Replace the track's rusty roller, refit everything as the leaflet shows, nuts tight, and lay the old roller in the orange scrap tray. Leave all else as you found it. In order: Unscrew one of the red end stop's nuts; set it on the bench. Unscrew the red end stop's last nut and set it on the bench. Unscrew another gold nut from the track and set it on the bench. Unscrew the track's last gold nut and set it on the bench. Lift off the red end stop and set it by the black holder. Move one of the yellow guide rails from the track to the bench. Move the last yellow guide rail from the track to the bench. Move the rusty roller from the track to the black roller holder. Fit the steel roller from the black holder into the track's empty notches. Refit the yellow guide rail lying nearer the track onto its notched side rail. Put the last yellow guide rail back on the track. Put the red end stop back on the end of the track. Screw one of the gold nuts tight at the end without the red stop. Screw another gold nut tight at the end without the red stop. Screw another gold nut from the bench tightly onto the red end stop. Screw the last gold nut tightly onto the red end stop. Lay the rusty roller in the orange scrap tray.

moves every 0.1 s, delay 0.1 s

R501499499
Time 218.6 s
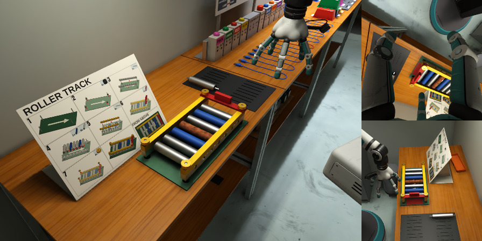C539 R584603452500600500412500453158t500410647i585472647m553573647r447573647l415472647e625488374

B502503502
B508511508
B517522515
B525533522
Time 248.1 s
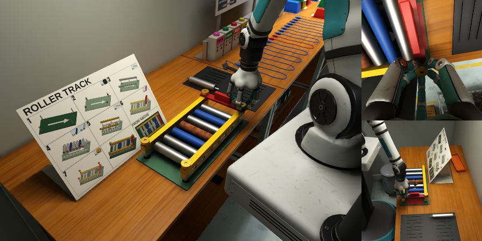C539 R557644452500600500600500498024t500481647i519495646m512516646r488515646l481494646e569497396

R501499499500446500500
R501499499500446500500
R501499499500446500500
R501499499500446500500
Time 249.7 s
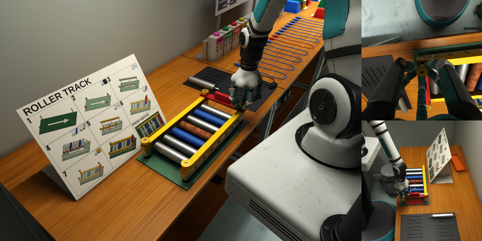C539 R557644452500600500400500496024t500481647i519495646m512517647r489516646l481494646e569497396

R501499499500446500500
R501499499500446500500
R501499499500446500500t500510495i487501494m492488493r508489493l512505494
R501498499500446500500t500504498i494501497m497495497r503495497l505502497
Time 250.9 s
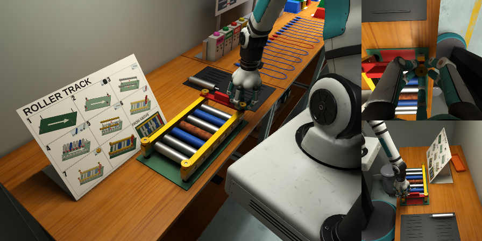C539 R557644452500600500494500400033t500475647i523493647m515520647r486519646l476493646e569497396

R501499499500534500500l499499500
R501499500500549500500l501498501
R500498502501554500500
R500498501500555500500l499497502
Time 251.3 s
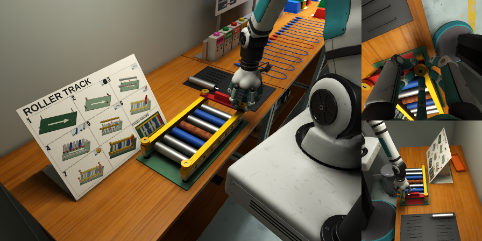C539 R557644452500600500445500416037t500474647i525492647m515521647r485521647l476493646e569497396

R500497499500555500500l500499501
R501497499500555500500
R501498499500554500500l500501500
R501499499500554500500l500501499
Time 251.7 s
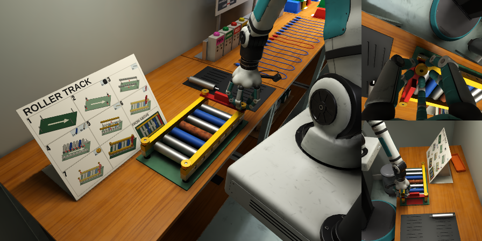C539 R557643452500600500402500482037t500474647i525492647m515521647r485521647l475491647e569496395

R501499500500555500500
R500500500500555500500
R500500499500554500500
R501499499500554500500
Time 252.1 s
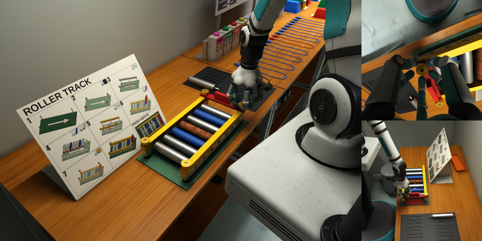C539 R557643452500600500419500559036t500474647i525492647m515521647r485521646l475492646e569497395

R501499499500554500500
R501499500500555500500
R501500499500555500500
R501500499500554500500m500501500
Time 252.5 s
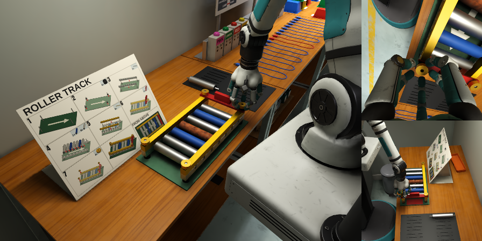C539 R557643452500600500487500599036t500474647i525492647m515520647r485521646l475492646e569497395

R501501499500554500500
R501501500500554500500t500504499i497501500m498497500r502497500l503501500
R501502500501554500500t500506499i495501500m497496500r503496500l504501500
R500501499501543500500t500506500m497496500
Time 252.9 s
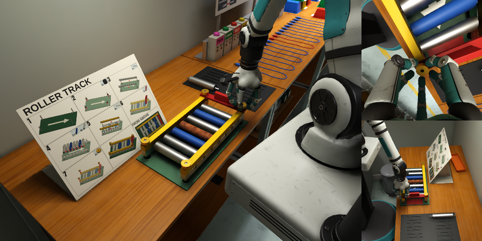C539 R557644452500600500562500579034t500475647i524493647m514520647r485520647l476492646e569497396

R500500498500521500500t500504500i495501500m497496500r503496500l504501500
R501499499t500499500i495502500m500499500r503496500l504502500
Ri499500500r503496500l504502500
Rt500502499i497501498m498497498r501499499l501500499
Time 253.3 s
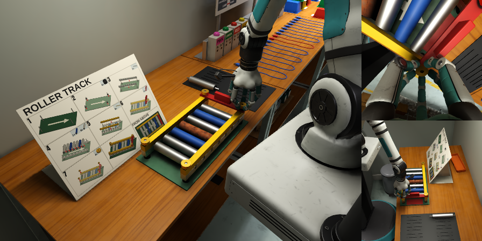C539 R557644452500600500581500558027t500478647i520493648m514518647r488516647l480493647e569497396

R501500499500488500500t500507498i491503495m494492496r504494496l507502496
R501500499500467501500t500510496i487505493m491489493r506491493l510504494
R501499499500452501500m492490494
R501499499500446500500m492489493r508491494l510505494
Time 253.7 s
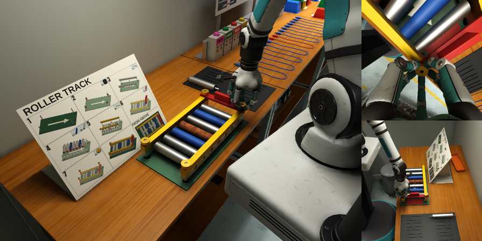C539 R557644452500600500551500586024t500480646i519495647m512517647r488515646l481493646e569497396

R501499499500445500500t500509496i486503493m492488493r509490494l512506494
R501498499500445500500t500510495i484503492m491486492r510489493l513506493
R501498499500446500500m490486491r510488492
R501499499500446500500
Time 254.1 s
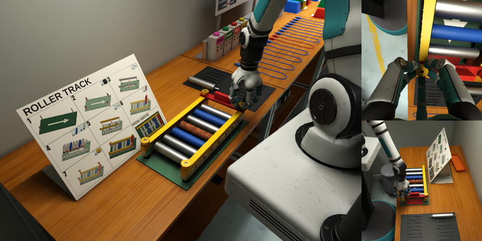C539 R557644452500600500473500596024t500481646i519495647m512516647r489516646l481493646e569497396

R501499499500445500500l513506493
R501498499500445500500
R501498499500446500500
R501499499500446500500
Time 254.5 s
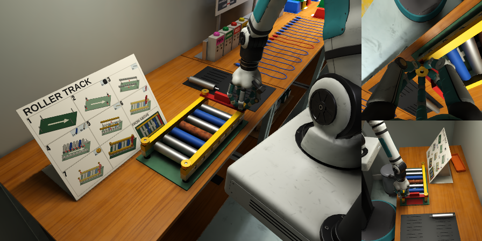C539 R557644452500600500412500548024t500481646i519495647m512517647r488516646l481493646e569497396

R501499499500445500500
R501498499500445500500i484502492r510489492l513507493
R501498499500446500500
R501499499500446500500
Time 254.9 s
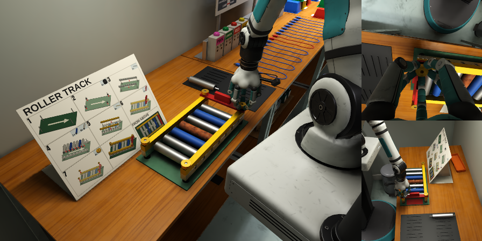C539 R557644452500600500408500460024t500481646i519494646m512516647r488516646l481494646e569497396

R501499499500445500500
R501498498500445500500
R501499499500446500500
R501499499500446500500
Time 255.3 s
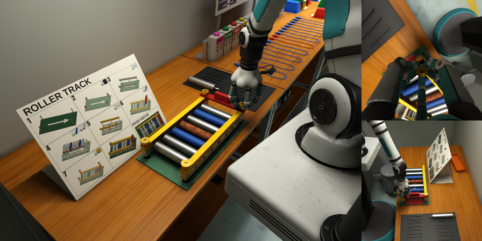C539 R557644452500600500456500410024t500481646i519494647m512516647r489516646l481494646e569497396

R501496499500458500500
R501492498500479500500
R501488499
R501487499
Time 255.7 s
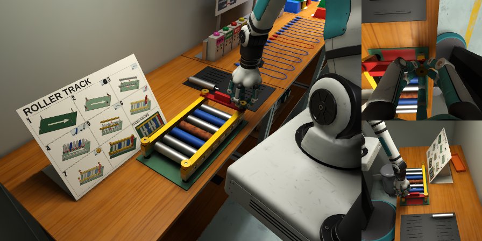C539 R557641452500600500494500400024t500481646i519494647m513516647r489516646l481494646e570496394

R501489500t500509496i487502493m490489493r508490494l510506494
Rt500507496i489502494m491491494r507492495l508506495
Rt500508496i487502494m490490493r508491494l510506494
Rt500509495i486503493m489488492r509489493l511506494
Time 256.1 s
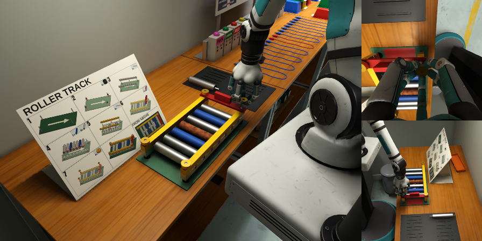C539 R557639452500600500493500400024t500481646i519494647m513516647r489516646l481494646e570495392

Rt500511495i484503492m488487491r510488492l513507493
hold
hold
R500493499500504501500
R499488501500510501500
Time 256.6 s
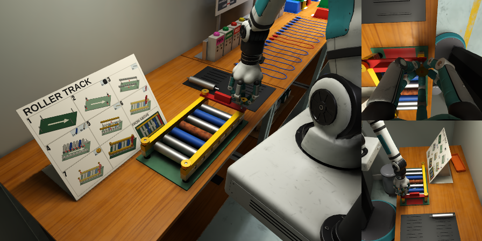C539 R557638452500600500491500400024t500481646i519494647m512516647r489516646l481494646e570494391

R493483509500520500500
R485483518500530500500
R475490528500535500500
R468499535500536500500
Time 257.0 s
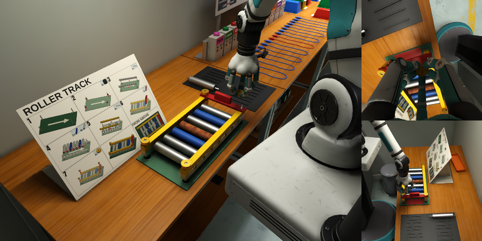C539 R550632459500600500453500412024t500481646i519494647m512516647r489516646l481494646e568495392

R465504539500535500500
R465504540500536500500
R465504539500536500500
R466503539500536500500
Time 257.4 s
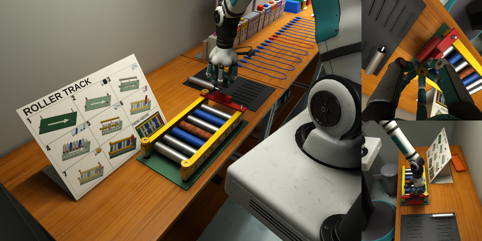C539 R535634476501600499415500447024t500481646i519494647m512516647r489516646l481494646e560504404

R466503539501536501500t499511494i485504492m487487491r509488492l513506493
R466504539501536501500
R466506538501536500500
R468510536501535500500
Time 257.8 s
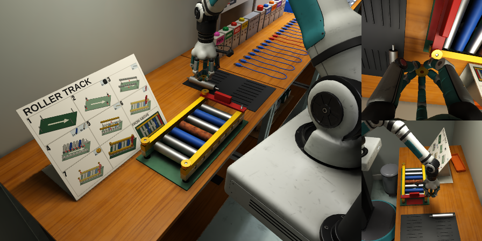C539 R520636493501600499400501498024t500481646i519495647m512517647r489516646l481494646e552517415

R477522525501528501500
R488535514501521501500
R496542505501515501500
R500541501501511500500
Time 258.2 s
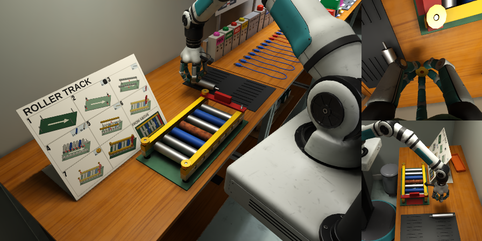C539 R512650501500600500405500532024t500482646i519495647m512517647r489516646l481494646e547531423

R501534499500508500500t499510494i485503492r509489493
R501527498500506501500
R501519499t499509495i487502494m489488492r508491494l510506494
R501512499t499505497i492501496m493492495r506494496l506504496
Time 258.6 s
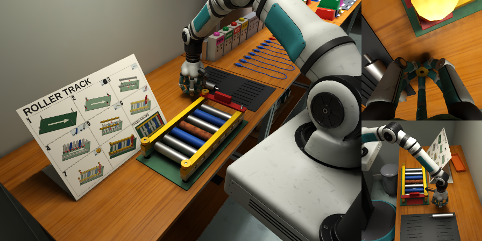C539 R513663501500600499408500540024t500481646i519495646m512517647r488516646l481494646e546539426

Rt500502499i497500499m498497498r502498499l502501499
Rt500499500i501500500m500501500r500500499l500499500
Rr500501500
Rm500501500l499500500
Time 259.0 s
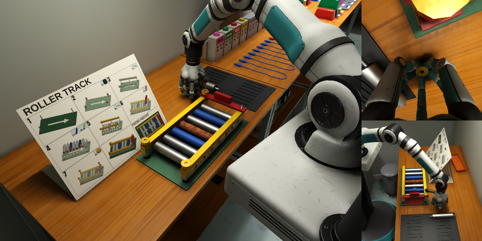C539 R513664501500600500408500540027t500480646i521494647m513519647r488518647l480493646e546539426

Rt500499500i500500499r500501500
Rt500497500i502499500m501502500r498502500l497500500
Rt500492500i507497499m504505499r495506499l494498500
Ri507497500r496505500l493498500
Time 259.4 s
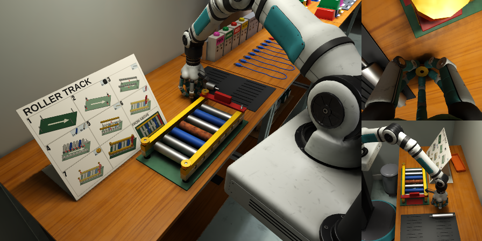C539 R513664501500600500408500540035t500475646i524493646m515521647r485521646l476493646e546539426

Rl495498500
hold
hold
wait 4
R501494499500502500500
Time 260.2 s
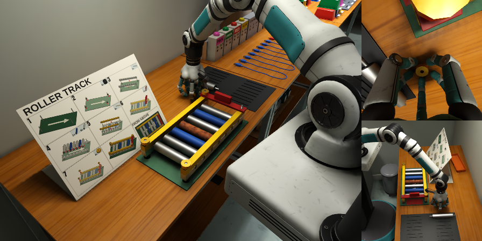C539 R513664501500600500408500540042t500472646i528491647m517524646r483523647l472491646e546539426

R501486499500505500500
R500473500500509500500
R500464499500514500500
R501459497500520499500
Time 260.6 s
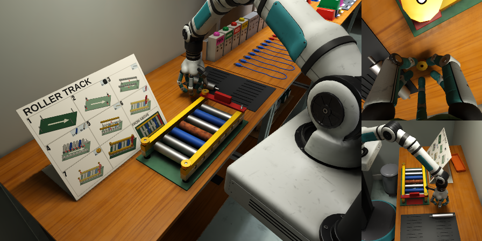C539 R513652501500600500417500555042t500472646i528491647m517524646r483523647l472491646e547533424

R503459495500527499500
R505468492500538500500
R507479488500548500500
R507488486500552500500
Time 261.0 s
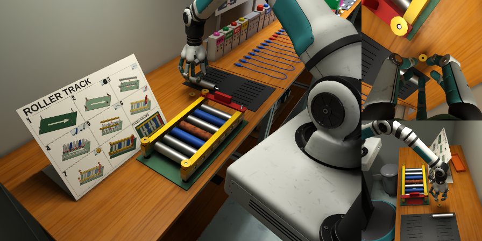C539 R514641498500600500453500589042t500472646i528491647m517524646r483523647l472491646e549523418

R507491486500553500500
R508494485499553500500
R508495485500554500500
R508495485500554500500
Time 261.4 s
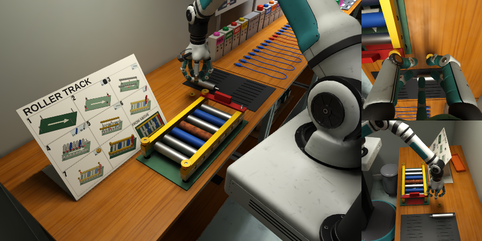C539 R517638492500600500530500595042t500472646i528491647m517524646r483523647l472491646e551517415

R508495485500553500500
R508495485500553500500
R508494485500554500500
R508495485500554500500
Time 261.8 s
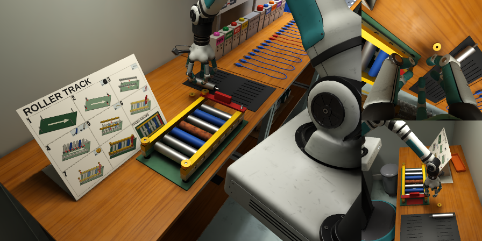C539 R520636485500600500589500545042t500472646i528491647m517524646r483523647l472491646e553512411

R508496485500553500500
R507498486500553500500
R507501486500553500500
R506508488500551500500
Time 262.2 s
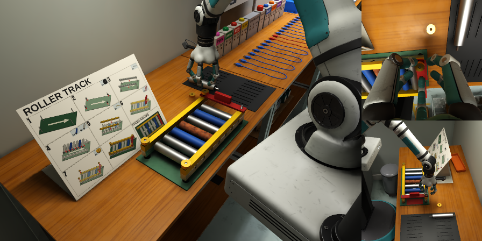C539 R523636479500600500595500469042t500472646i528491647m517524646r483523647l472491646e555508407

R505517491500545500500
R504522495500535500500
R502519498500522500500
R501512499500512500500
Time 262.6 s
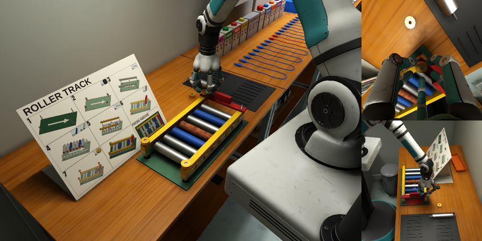C539 R524645477500600500565500424042t500472646i528491647m517524646r483523647l472491646e554511409

R501505499
hold
hold
hold
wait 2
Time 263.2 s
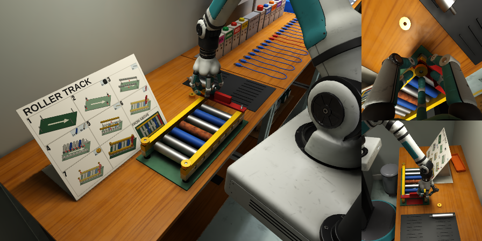C539 R524645477500600500563500423042t500472646i528491647m517524646r483523647l472491646e554512410

R500499499
Ri498500500m499499500r501498500l501500500
Rt500504501i495501500m497496500r503496500l504501500
hold
Rt500504500i495502500m497496500r503496500l504502500
Rt500506500i495502500m497496500r503496500l504502500
Ri495502500m497496500r503496500l504502500
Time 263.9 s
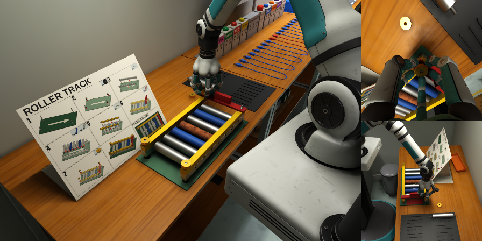C539 R524645477500600500564500423032t500476647i523493647m514520647r486519647l476492646e554512410

Rt500505500i495501500m497496500r503496500l505501500
Rt500500499i499500500m497496500r501499500l505501500
R501500499500497500500t500500499m497496500l505501500
R501500499500478500500t500505498i494502497m498497498r504495497l504501498
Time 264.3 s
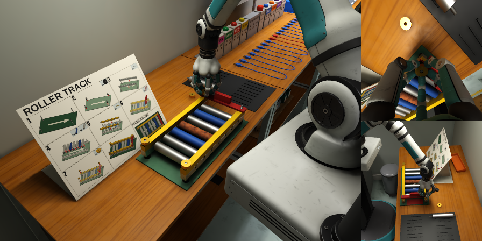C539 R524645477500600500564500423026t500478647i521493648m512516647r487517648l480494647e554511410

R501500499500458500500t500509497i488504494m495493495r507490494l509503495
R501500499500448500500t500513494i483505491m492488491r511486491l514506491
R501499499500446500500t500513494i483505491m492487491
R501499499500446501500
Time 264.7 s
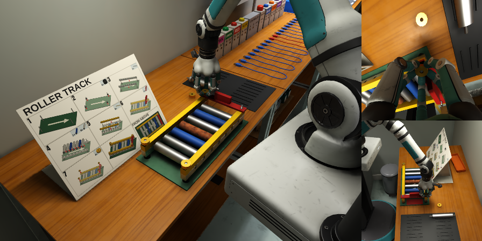C539 R524645477500600500596500473024t500480647i519494647m511516646r488516647l481494646e553511410

R501499499500446501500
R501499499500446500500r511487491
R501499499500445500500
R501499499500445500500
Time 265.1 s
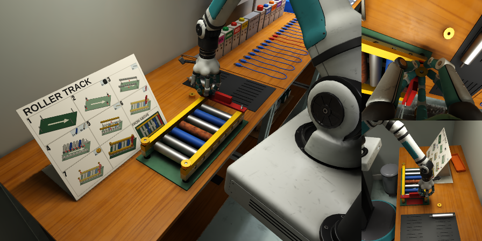C539 R524645477501600500586500550024t500480647i519494647m511516646r488516647l481494646e553512410

R501499499500446501500
R501499499500446500500
R501499499500446500500
R501499499500446500500
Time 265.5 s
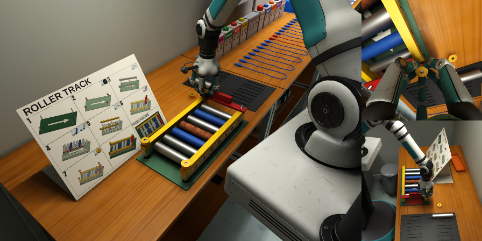C539 R524645477500600500524500597024t500480647i519494647m511516646r488517647l482494646e553511410

R501499499500446500500
R501499499500446500500
R501499499500446500500
R501499499500446500500
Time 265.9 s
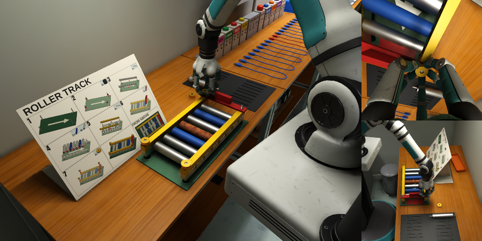C539 R524645477500600500447500585024t500481647i519494647m511516646r488517647l481495646e554511410

R501499499500446500500
R501499499500446500500
R501499499500446500500
R501499499500445500500
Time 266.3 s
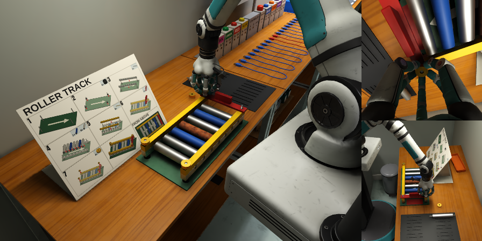C539 R524645477500600500401500511024t500481647i519494647m511516646r488517647l481495646e554511410

R501499499500445500500
R501499499500446500500
R501499499500446500500
R501499499500446500500
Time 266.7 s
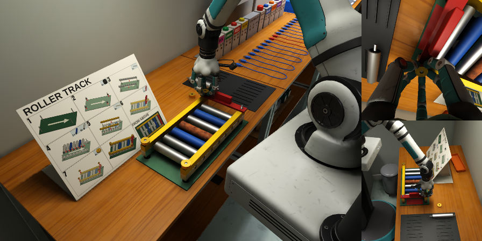C539 R524645477500600500423500436024t500480647i519494647m511516646r488516647l481494646e554511410

R501499499500446500500t500511495i486505493m494487493r510486492l513504493
R501499499500446500500t500505498i493503497m497494497r505493497l507502497
R501499499500446500500t500500499i500501500m500501500r501500500l501500500
R501499499500456500500t500499500i500500499r500501500l499500500
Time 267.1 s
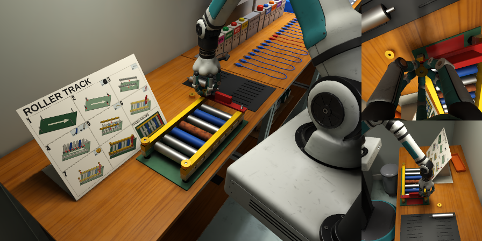C539 R524645477500600500482500402024t500480647i519494647m511516646r488517647l481494647e553511410

R501499499500477500500i500500499m501501500
Rt500500499i500500499r500501499l499500499
Rt500499500i501499500m502501500r499501500l499500500
Rt500495499i505498500m505504500r497505499l495499499
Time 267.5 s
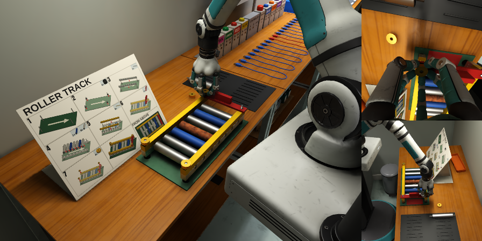C539 R524645477501600500512500401027t500478647i521494647m511517646r487518647l479493647e553511410

Rm506505500r497504500l495499500
Ri503499500m507506501r498502500l497499500
R502500499500508501500t500499500m507506501r499500500
R502500499500528501500m508506502
